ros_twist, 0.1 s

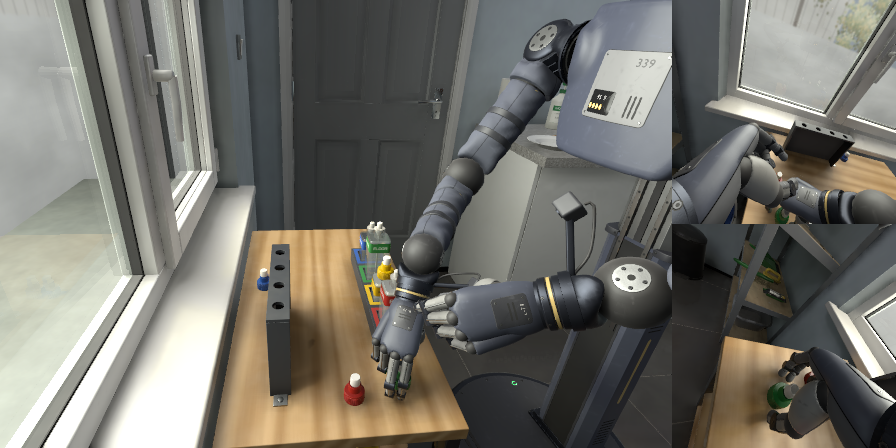R 518 103 17, 1 0 -100, 64 77 0, 49, tips 15 15 124, 24 79 125, 7 79 125, -10 40 66, -21 39 59. L 522 164 228, 16 -80 -57, -98 -19 0, 16, tips 15 -25 124, 15 -69 125, 6 -43 74, -10 -40 66, -22 -39 60. Camera 776 546 556, -25 -86 -44, -97 26 3

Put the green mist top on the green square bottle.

right_twist: {linear: {x: 0.000, y: 0.000, z: 0.000}, angular: {x: 0.00, y: 0.00, z: 0.00}}
right_gripper: {position: 0.044}
right_thumb: {thumb_x: -0.001, thumb_y: 0.043, thumb_z: 0.000}
right_index: {index_x: 0.000, index_y: -0.042, index_z: 0.000}
right_middle: {middle_x: 0.000, middle_y: -0.037, middle_z: 0.000}
right_ring: {ring_x: 0.000, ring_y: 0.000, ring_z: 0.000}
right_little: {little_x: 0.000, little_y: 0.000, little_z: 0.000}
left_twist: {linear: {x: 0.000, y: 0.000, z: 0.000}, angular: {x: 0.00, y: 0.00, z: 0.00}}
left_gripper: {position: 0.015}
left_thumb: {thumb_x: 0.000, thumb_y: 0.000, thumb_z: 0.000}
left_index: {index_x: 0.000, index_y: 0.000, index_z: 0.000}
left_middle: {middle_x: 0.000, middle_y: 0.000, middle_z: 0.000}
left_ring: {ring_x: 0.000, ring_y: 0.000, ring_z: 0.000}
left_little: {little_x: 0.000, little_y: 0.000, little_z: 0.000}
